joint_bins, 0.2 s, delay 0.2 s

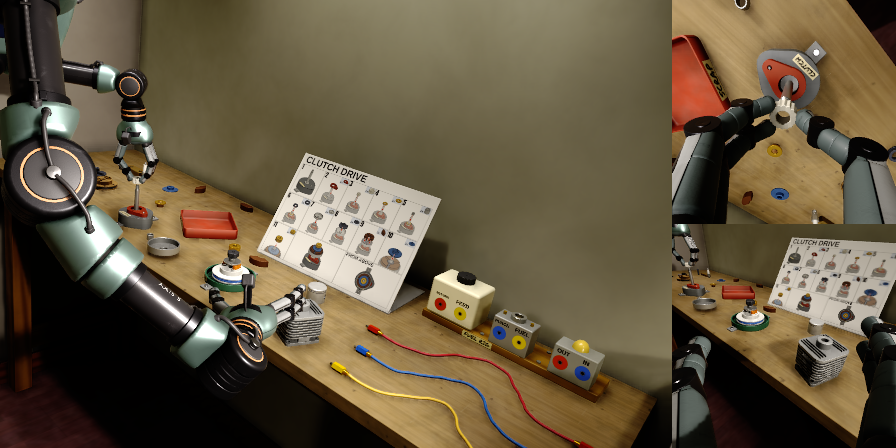R joints -4 32 50 -50 84 135, 406 -322 138, 49 87 -7, 87 -48 14, 126, tips 0 -75 146, 12 74 147, -12 74 147. L joints -23 41 117 36 -82 -11, 332 366 130, 11 -2 -99, -87 48 -10, 16, tips 0 18 146, 12 -15 147, -12 -14 147. Torso joints 945. Base. Camera 41 -1130 599, 49 81 -33, 87 -46 17

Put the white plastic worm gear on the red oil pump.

128 128 128 128 128 128 255 128 128 128 128 128 128 128 128 128 129 124 125 125 129 125 2 128 128 128 128 128 128 128 128 128 128 128 128 128
